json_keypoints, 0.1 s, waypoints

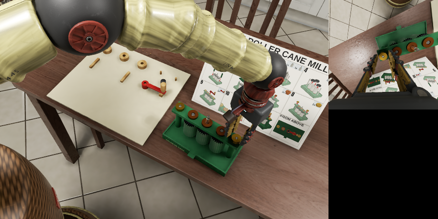R 748 -89 164, 0 0 -100, -23 97 0, 36. Camera 356 -373 898, 26 51 -82, 90 -44 1
{"arm": {"points": [748.1, -89.1, 283.9, 754.8, -116.1, 163.9, 742.0, -61.8, 163.9]}}

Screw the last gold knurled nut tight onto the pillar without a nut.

{"arm": {"points": [748.0, -89.2, 283.4, 772.8, -101.5, 163.4, 722.9, -76.4, 163.5]}}
